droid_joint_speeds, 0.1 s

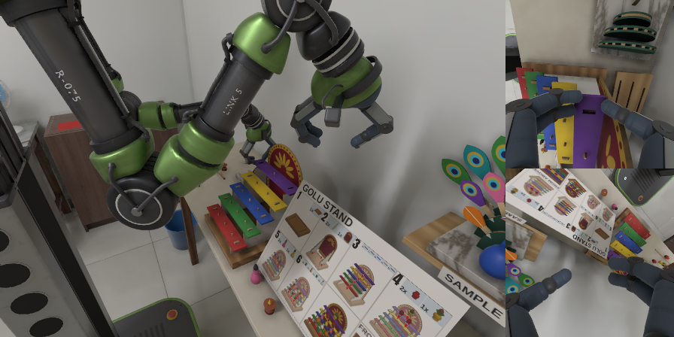R joints 28 9 139 2 -103 -152, 461 -370 471, 25 23 -94, -67 74 0, 46, tips 0 -32 129, 12 31 130, -12 31 130. L joints -21 8 90 -16 -61 -157, 560 65 200, 0 2 -100, 100 -1 0, 28, tips 0 23 129, 12 -18 129, -12 -25 131. Torso joints 817. Base. Camera 144 -664 666, 41 76 -51, 88 -48 -1

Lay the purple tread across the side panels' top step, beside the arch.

[0.00, 0.00, -0.01, 0.00, 0.00, 0.00, 0.63, 0.000, 0.000, 0.000, 0.000, 0.000, 0.000, 0.000, 0.000, 0.000, -0.01, 0.01, -0.03, -0.01, 0.02, 0.01, 0.90, 0.000, 0.000, 0.000, 0.000, 0.000, 0.000, 0.000, 0.000, 0.000, 0.000, 0.000, 0.000, 0.00]
